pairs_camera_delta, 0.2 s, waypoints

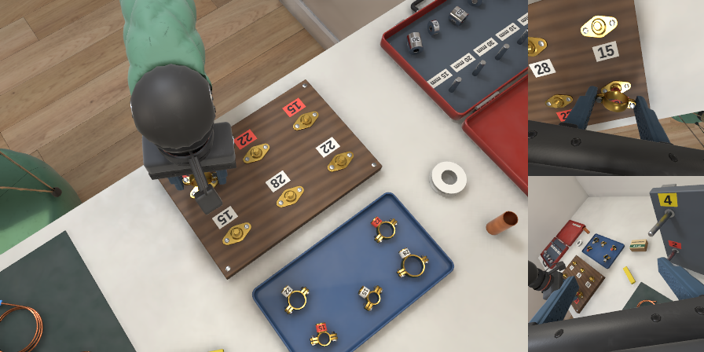R -263 213 367, 87 10 49, -8 100 -6, 110. L -93 3 690, 1 37 93, -99 14 -5, 52. Camera 708, -1 -36 -93

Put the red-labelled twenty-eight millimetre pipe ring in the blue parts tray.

R: position x=-1 y=-1 z=+0 rotation rx=+0.0 ry=+0.1 rz=+0.0 | L: position x=-1 y=-1 z=-1 rotation rx=-0.1 ry=-10.5 rz=-26.9 grip=-8
